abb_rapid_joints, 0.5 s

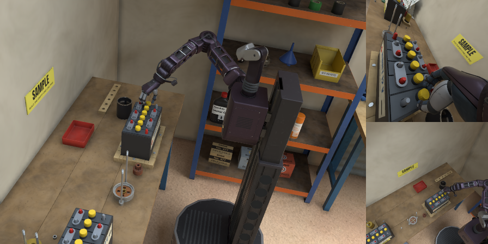R joints 121 48 -122 115 87 -40 30, 491 -99 972, 0 0 -100, 76 64 1, 31, tips 12 18 105, 21 61 105, 5 61 105, -8 34 51, -18 34 47. Torso joints 600. Base. Camera 231 1407 2011, 4 -80 -59, -98 -15 13
MoveAbsJ [120.8,47.7,-122.3,115.3,86.8,-40.0,30.1], vmax, fine, tool0;
g_MoveTo 31.0;
Set_thumb [12.4,17.6,104.5];
Set_index [20.5,61.0,105.1];
Set_middle [5.3,61.4,105.3];
Set_ring [-8.3,34.1,51.4];
Set_little [-18.2,33.8,46.7];
Set_torso [600.4];
Set_base [0.0,0.0,0.0];

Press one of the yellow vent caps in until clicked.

MoveAbsJ [122.5,48.0,-120.8,114.7,90.3,-42.1,27.8], vmax, fine, tool0;
g_MoveTo 16.2;
Set_thumb [12.5,25.9,104.5];
Set_index [20.0,54.1,105.1];
Set_middle [5.3,52.8,105.4];
Set_ring [-8.3,34.1,55.4];
Set_little [-18.0,32.7,50.5];
Set_base [-0.1,0.0,0.0];
